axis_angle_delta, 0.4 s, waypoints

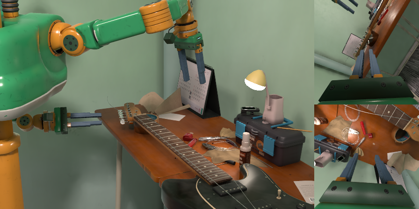R 323 -430 195, 13 -14 -98, 44 90 -7, 52. L 295 -119 38, 46 -89 -1, -51 -26 -82, 14. Camera -1042 -788 585, 90 31 -32, 33 -94 -1

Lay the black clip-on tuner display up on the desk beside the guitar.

right position: 1.9 -7.9 -2.1; rotation: -0.26 -0.32 -0.91 25.8; gripper: 4.2
left position: 0.1 0.2 0.0; rotation: -0.94 -0.33 0.05 0.2
